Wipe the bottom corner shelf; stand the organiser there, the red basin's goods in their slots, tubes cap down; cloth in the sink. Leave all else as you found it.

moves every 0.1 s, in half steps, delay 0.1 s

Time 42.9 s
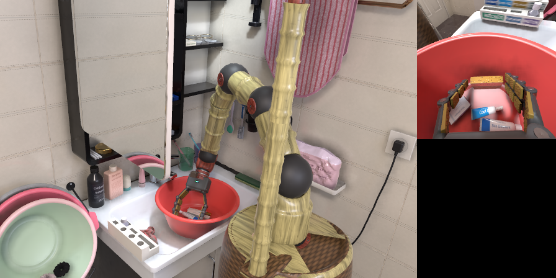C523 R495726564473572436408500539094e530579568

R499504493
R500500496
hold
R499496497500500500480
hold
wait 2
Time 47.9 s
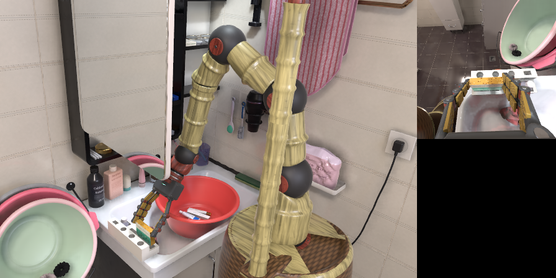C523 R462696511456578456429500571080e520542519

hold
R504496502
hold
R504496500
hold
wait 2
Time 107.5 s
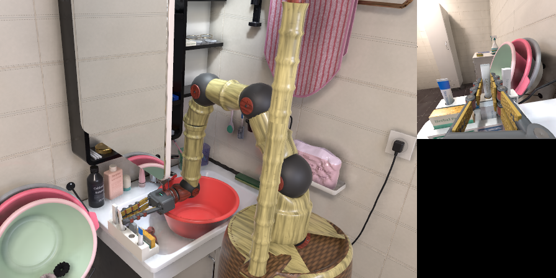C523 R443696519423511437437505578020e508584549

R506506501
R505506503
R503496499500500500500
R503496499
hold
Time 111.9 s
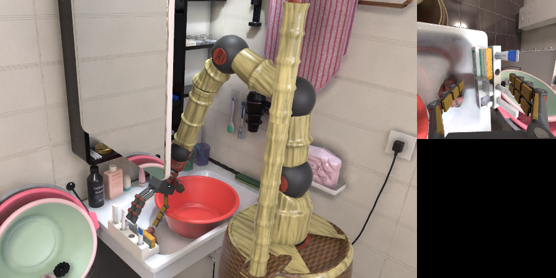C523 R459700522459582460442442443112e523549519

R489530483500498500500
R485532481502498501500
R487530482
R490524485
R494516490
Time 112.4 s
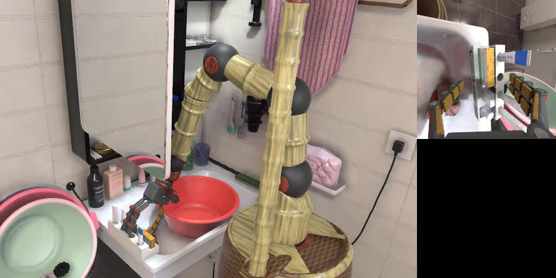C523 R455709517460582460442443442112e517555519

R498508495
hold
hold
hold
R503498499500500500466
hold
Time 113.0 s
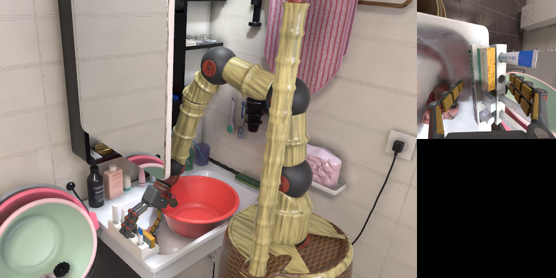C523 R454711516459582460442443442112e515557519

hold
hold
hold
hold
hold
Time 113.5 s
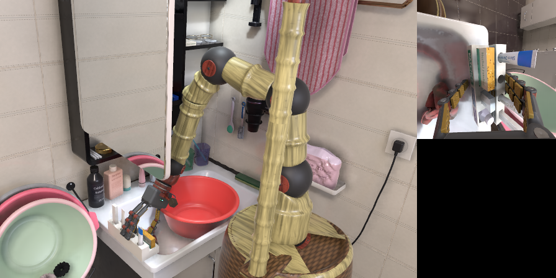C523 R454710516459582459442442442091e515557519

R505502503
R505500503
R507488504
R508474506
R508460506
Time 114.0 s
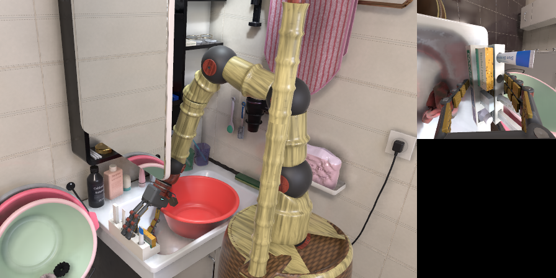C523 R454709516460582460442443442088e516556519

R509458505
R505474503
hold
hold
hold
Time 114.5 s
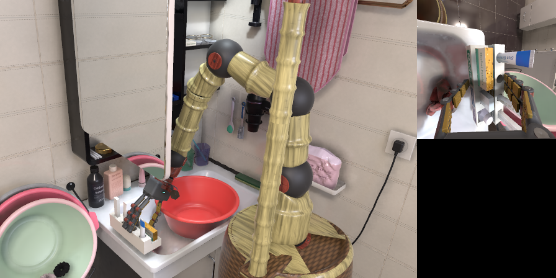C523 R455703517460582460442443442088e519551517

hold
hold
R507484504499502502500
R510470510499504502500
R514450521499506502500
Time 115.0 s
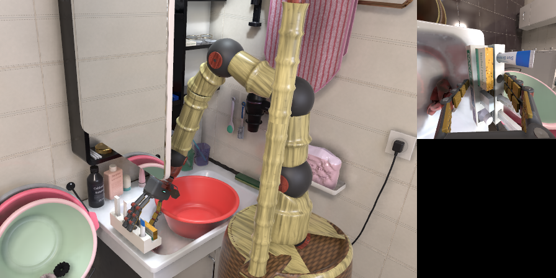C523 R455702518459582460442443443088e520551517

R519432528499508502500
R525416538499510502500
R530408546500514500500
R532408551500520500500
R533410556500522500500
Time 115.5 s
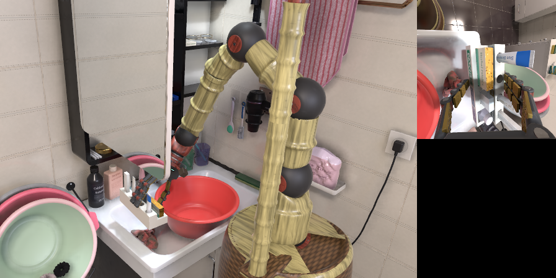C523 R461682527454581465436442449088e532538513

R534412559500524500500
R535414562500526500500
R536418565500526500500
R538418565499526497500
R538420568499528497500
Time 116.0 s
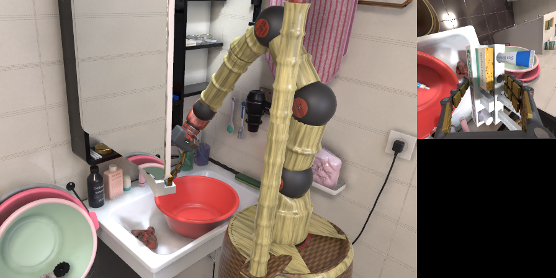C523 R471660544447581477426442466088e549526504

R537422570501528498500
R539424571501528498500
R540424574500530500500
R539426575502532501500
R539426575502532501500
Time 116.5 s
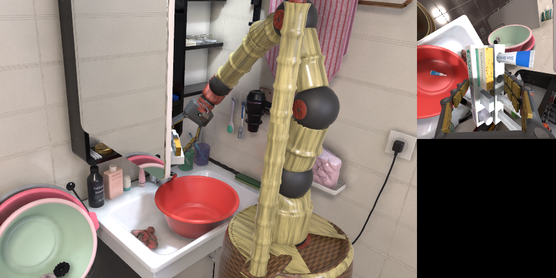C523 R481640563443582491419442488088e559520495

R538426577501532498500
R537428579501534498500
R536432581501536498500
R537434583502538501500
R536434585502540501500
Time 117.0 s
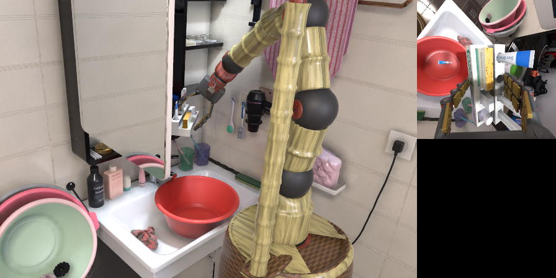C523 R491622584444582510419443514088e564517490

R536438585502540501500
R537444588502538501500
R538450591502536501500
R541458592502534501500
R542466595504532502500
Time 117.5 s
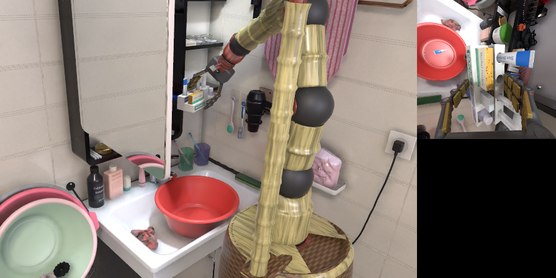C523 R501608607450582528429443541088e564515492

R546474597504530502500
R546478597503528499500
R540484594503524499500
R531488591504518500500
R514492580
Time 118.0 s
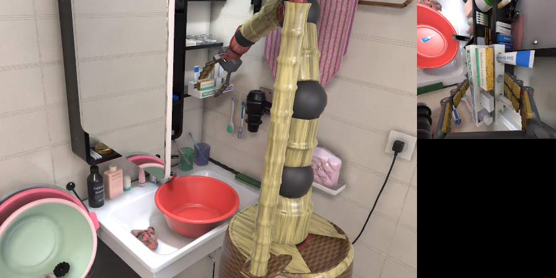C523 R513604633459582540441443557088e563517505

R495496568
R478498554502500501500
R466498543
R460500537
R460500533
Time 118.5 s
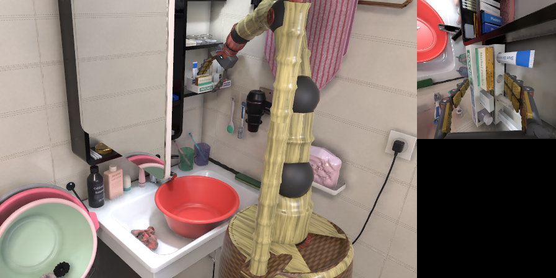C523 R509605650459582541442443558088e559521520

R467500528
R475498521
R484496514
R490494506
R496494500502498501500
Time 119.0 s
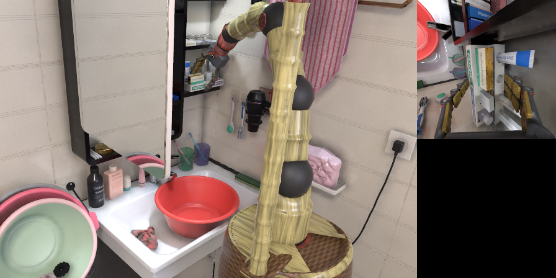C523 R502606657459582541442442558088e556525528

hold
R500494496502500501500
hold
hold
hold
hold
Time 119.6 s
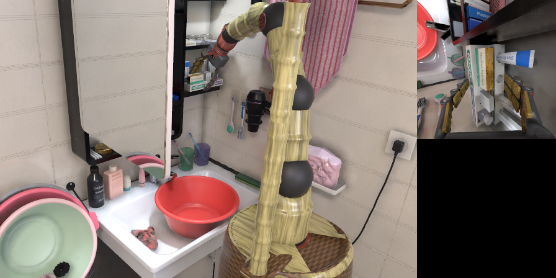C523 R501606658459581541442442557088e555525528

R499494493
hold
hold
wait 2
R500496496501500498500
R497498494
